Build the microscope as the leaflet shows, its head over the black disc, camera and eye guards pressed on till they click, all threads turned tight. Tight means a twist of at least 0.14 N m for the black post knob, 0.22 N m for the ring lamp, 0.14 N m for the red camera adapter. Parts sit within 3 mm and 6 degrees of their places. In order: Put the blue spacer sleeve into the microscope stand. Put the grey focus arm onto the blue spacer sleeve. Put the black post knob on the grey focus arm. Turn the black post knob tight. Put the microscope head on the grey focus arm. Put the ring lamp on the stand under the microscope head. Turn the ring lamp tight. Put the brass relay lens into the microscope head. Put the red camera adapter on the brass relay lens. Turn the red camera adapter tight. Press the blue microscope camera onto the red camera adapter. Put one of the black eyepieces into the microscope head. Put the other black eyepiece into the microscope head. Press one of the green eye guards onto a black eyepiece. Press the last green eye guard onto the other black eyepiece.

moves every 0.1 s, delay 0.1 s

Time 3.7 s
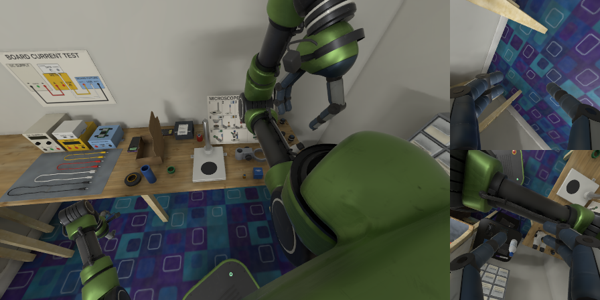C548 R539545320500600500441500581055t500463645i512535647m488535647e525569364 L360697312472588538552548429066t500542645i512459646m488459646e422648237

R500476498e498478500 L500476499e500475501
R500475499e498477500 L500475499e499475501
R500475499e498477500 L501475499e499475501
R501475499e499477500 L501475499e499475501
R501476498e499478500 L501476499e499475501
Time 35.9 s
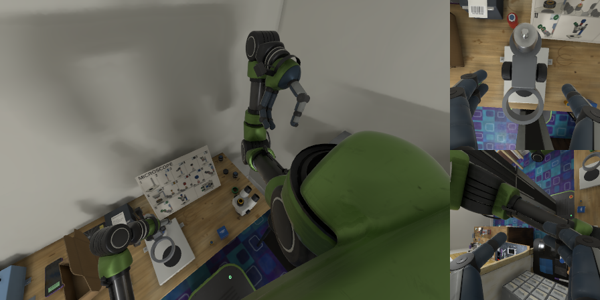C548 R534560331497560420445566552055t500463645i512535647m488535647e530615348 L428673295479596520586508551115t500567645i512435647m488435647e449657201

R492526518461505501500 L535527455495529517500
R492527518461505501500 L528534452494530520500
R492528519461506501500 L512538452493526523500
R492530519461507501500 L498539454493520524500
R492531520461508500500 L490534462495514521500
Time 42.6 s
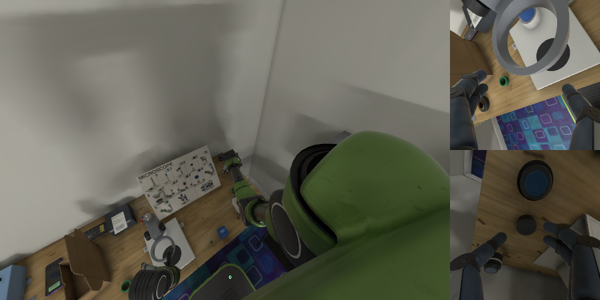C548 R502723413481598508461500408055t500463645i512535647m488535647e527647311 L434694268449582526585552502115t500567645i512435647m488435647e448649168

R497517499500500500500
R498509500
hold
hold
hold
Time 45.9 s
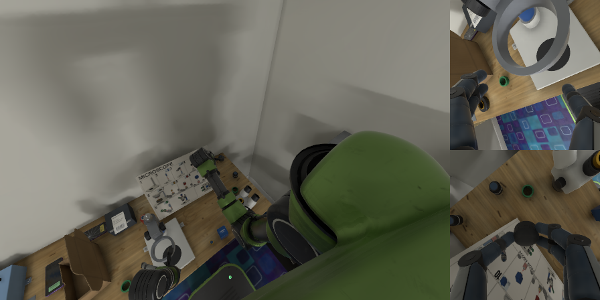C548 R483682374525597499510496401029t500477644i512523646m488523646e521653292 L434694269449582526585552502115t500567645i512435647m488435647e448649168

R455477457490491513500
R455477457490490514500
R454477458490490515500
R454478457490489515500
R453478457490488514500
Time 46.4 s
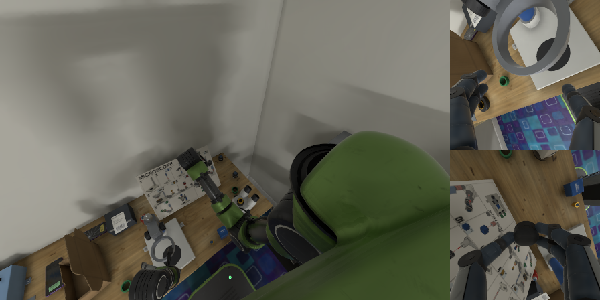C548 R462672355506599487527486405029t500477644i512523646m488523646e518653291 L434694269449582526585552502115t500567645i512435647m488435647e448649168

R453478458491486513500
R453478458493485513500
R453478458494484512500
R452479457496483511500
R452480457499483509500
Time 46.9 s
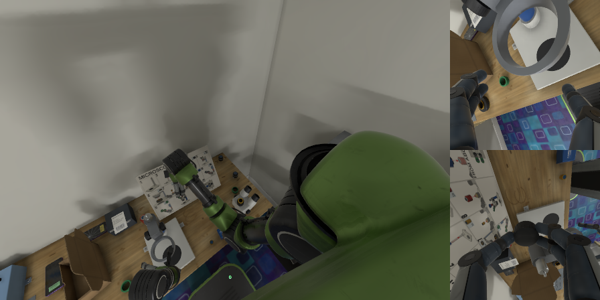C548 R441663336493597477551484416029t500477644i512523646m488523646e512651290 L434694269449582526585552502115t500567645i512435647m488435647e448649168

R451481457501482509500
R452482456504482508500
R453485457506483507500
R460493461507485506500
R469501468506488505500
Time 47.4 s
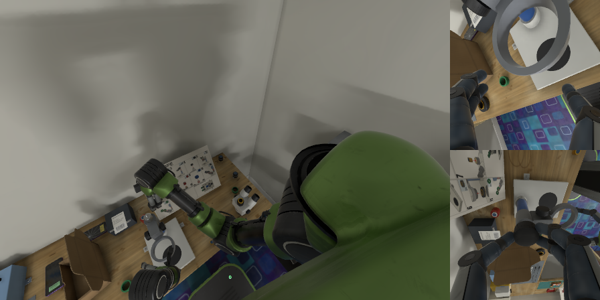C548 R419656318488598481573496432029t500477644i512523646m488523646e504649287 L434694269449582526585552502115t500567645i512435647m488435647e448649168

R482510480504493503500
R493515492
R499512498
R501505500500500501500
R501501500
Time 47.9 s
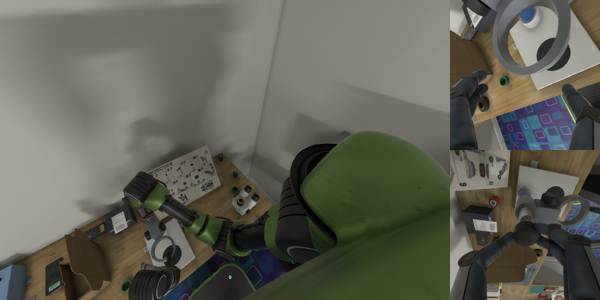C548 R414660313487598484577500436029t500477644i512523646m488523646e504650284 L434694269449582526585552502115t500567645i512435647m488435647e448649168

hold
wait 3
R502499500
R503499500
hold
hold
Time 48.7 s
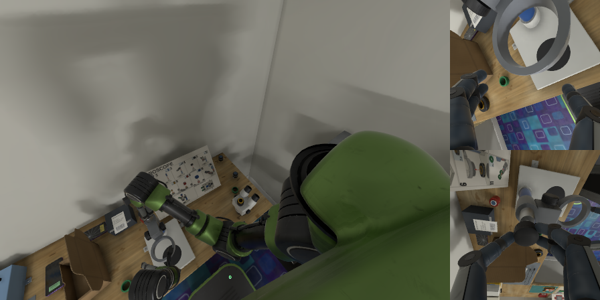C548 R414661313487598484577500436029t500477644i512523646m488523646e505650284 L434694269449582526585552502115t500567645i512435647m488435647e448649168

hold
R502502499
R503505498500500499500
R503506498
R502505498
R501504499
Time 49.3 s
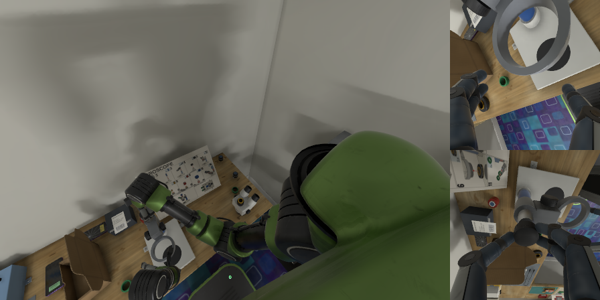C548 R415662313488598484577499436029t500477644i512523646m488523646e506650284 L434694269449582526585552502115t500567645i512435647m488435647e448649168

R501504499
R501505500
R501506499
R501506500
R501505499500501500500
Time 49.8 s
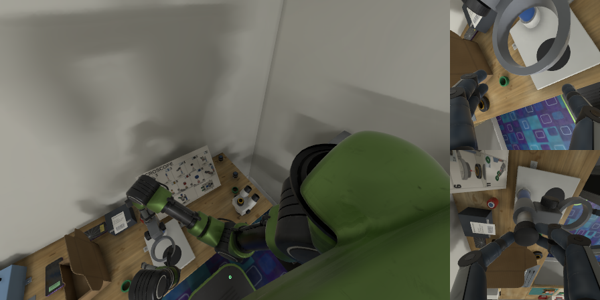C548 R415665312488598484577499436029t500477644i512523646m488523646e507651283 L434694269449582526585552502115t500567645i512435647m488435647e448649168

R501503500500508501500
R502502499500515501500
R502501499500520500500
R501501499500522500500
R501501499500523500500
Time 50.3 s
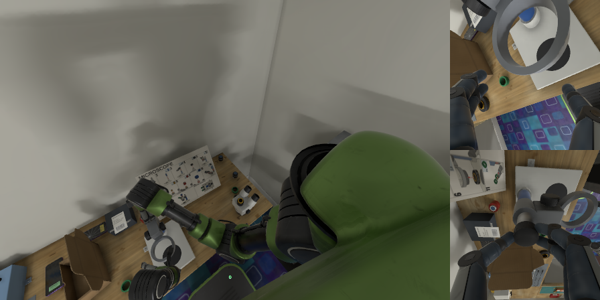C548 R415666313484598486565500424029t500477644i512523646m488523646e507651282 L434694269449582526585552502115t500567645i512435647m488435647e448649168

R502501499501522500500
R501501499501515500500
hold
hold
hold
